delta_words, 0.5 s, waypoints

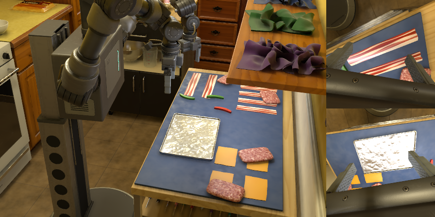R 32 670 1319, 0 100 0, 15 0 99, 110. L 133 803 1805, 0 100 0, 79 0 62, 110. Base. Camera 916, 1 51 86, 100 -1 0

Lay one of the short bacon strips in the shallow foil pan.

R right 0 L away 1 tipaway 0 B500500373
